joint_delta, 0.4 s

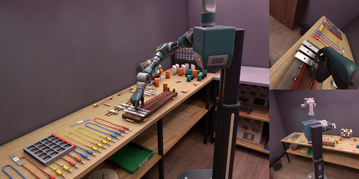R joints 52 56 -89 105 61 -32 4, 450 -123 45, -6 1 -100, 63 78 -4, 9, tips 18 29 108, 19 61 108, 7 45 63, -10 43 56, -22 42 51. Torso joints 801. Base. Camera 478 1206 670, 0 -94 -34, -100 3 -6

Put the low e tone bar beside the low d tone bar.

R499501499501498499501503t500498500i500502500m500500500r500499500l500500500 B500500500
